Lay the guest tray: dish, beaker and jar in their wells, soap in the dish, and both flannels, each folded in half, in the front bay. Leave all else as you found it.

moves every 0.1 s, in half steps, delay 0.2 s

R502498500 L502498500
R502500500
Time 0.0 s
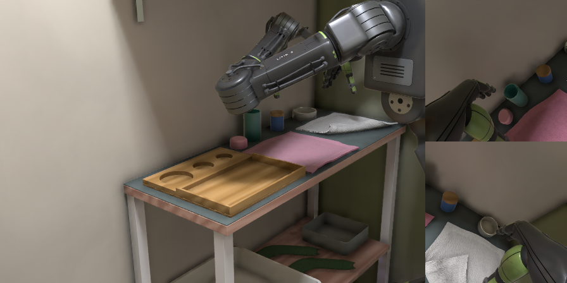C519 R603601675501600500438501578096t515488623i521606624m504606625r487607622l472604602e663611642 L534589627500600501563501422096t515512623i521394624m504394625r487393622l472396602e514569545

Re510492491 L502500500e502494494
Re519484485 Le505486490
Re523478483 L502498498e505480488
Re523478483 Le505480488
R502498500e519480485 L504498500e505484490
Re511486489 L504496500e504488494
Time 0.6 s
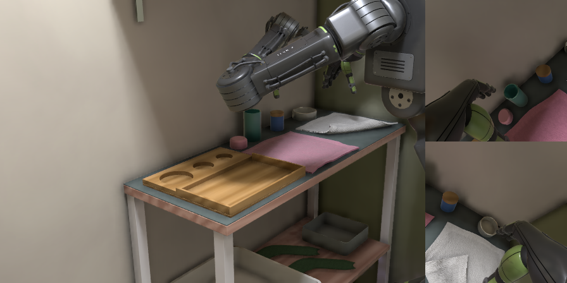C519 R603602675501600500438501578096t515488623i521606624m504606625r487607622l472604602e667606638 L534589627500600501563500422096t515512623i521394624m504394625r487393622l472396602e515565543

hold
L502498498
hold
hold
hold
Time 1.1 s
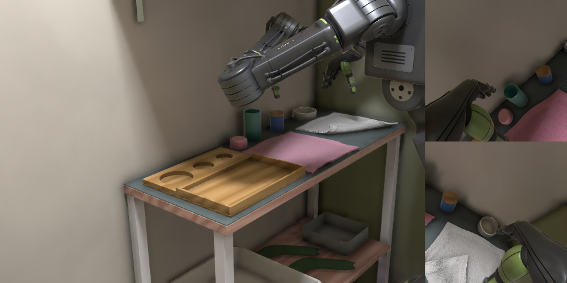C519 R603602675501600500438501578096t515488623i521606624m504606625r487607622l472604602e669605637 L534589627500600501563501422096t515512623i521394624m504394625r487393622l472396602e515564542

B500501500
L502498500 B499505501
B497513503
B495523506
B493532508
B491540510
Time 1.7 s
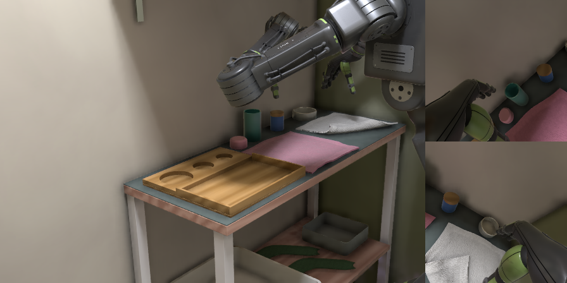C519 R602602674501600499437501578096t515488623i521606624m504606625r487607622l472604602e667605635 L532589625500600500563500423096t515512623i521394624m504394625r487393622l472396602e514564540

B490547512
B489552513
B488556514
B487559515
R502498498 B486562516
